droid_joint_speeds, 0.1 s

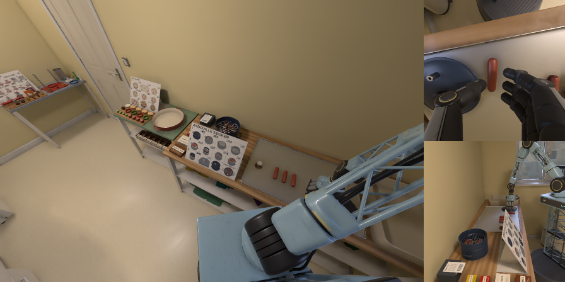R joints 78 38 12 125 -23 19 -88, 260 -475 85, 0 1 -100, 75 66 1, 33, tips 0 -29 176, 30 26 178, 0 27 178, -30 27 178. Torso joints 603. Base. Camera 17 192 933, 66 -9 -74, -13 -99 0

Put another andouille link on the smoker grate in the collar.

[0.03, 0.01, 0.05, -0.04, -0.01, 0.11, -0.07, 0.78, 0.000, 0.000, 0.000, 0.000, 0.000, 0.000, 0.000, 0.000, 0.000, 0.000, 0.000, 0.000, 0.000, 0.000, 0.000, 0.00]
